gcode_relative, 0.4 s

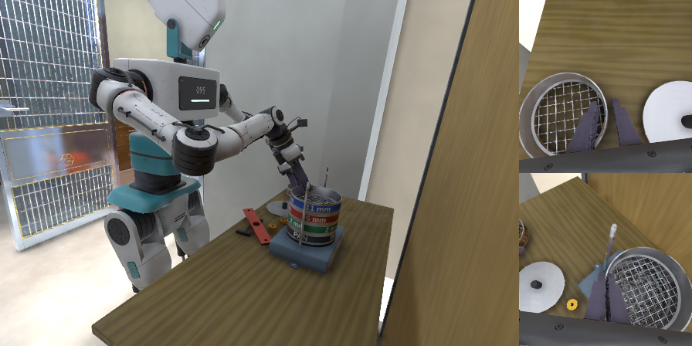R 514 77 934, 46 31 -83, 56 -83 0, 4. L 435 368 791, 50 4 -87, 6 -100 0, 26. Base. Camera 657 -741 1224, -34 89 -30, 92 38 7

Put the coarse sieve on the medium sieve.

T1 G91 G1 X0.0 Y0.0 Z0.0 A0.0 B0.0 C0.0 S25.7
T2 G91 G1 X0.0 Y0.0 Z0.0 A0.0 B0.0 C0.0 S0.0
